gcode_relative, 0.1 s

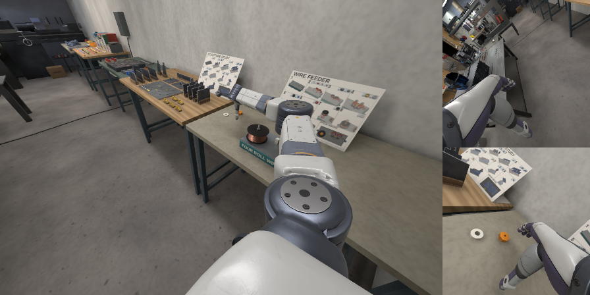R 514 -842 72, 9 -28 -96, 25 -92 29, 96, tips 15 -18 120, 21 111 121, 4 112 122, -13 112 118, -28 110 98. L 516 366 574, 0 0 -100, -100 0 0, 96, tips 15 12 123, 21 -106 124, 4 -106 125, -13 -107 122, -28 -104 102. Base. Head -55 40. Camera 101 -70 505, 45 -63 -64, -81 -58 0

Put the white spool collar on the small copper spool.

T1 G91 G1 X1.5 Y-1.2 Z-3.8 A-0.1 B0.0 C0.1 S96.0
